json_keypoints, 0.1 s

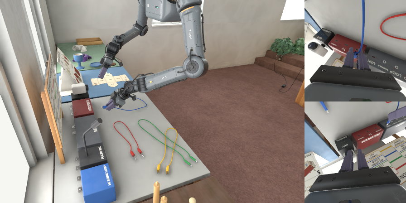R 387 -154 197, 53 34 -78, -8 93 36, 18. L 391 85 98, 59 -39 -71, 18 92 -36, 15. Base. Camera 533 1103 699, -33 -81 -49, -93 37 2
{"right": {"points": [323.8, -195.1, 290.3, 388.7, -171.5, 190.4, 385.7, -136.4, 203.8]}, "left": {"points": [320.4, 131.7, 183.2, 394.1, 100.5, 92.1, 387.8, 68.7, 104.4]}, "base": [0.0, 0.0, 0.000]}

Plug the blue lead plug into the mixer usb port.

{"right": {"points": [317.4, -236.9, 312.4, 384.9, -230.7, 211.6, 381.6, -193.8, 218.7]}, "left": {"points": [324.4, 138.2, 184.6, 392.8, 129.5, 85.9, 391.6, 109.5, 88.9]}, "base": [-0.1, 0.1, 0.000]}
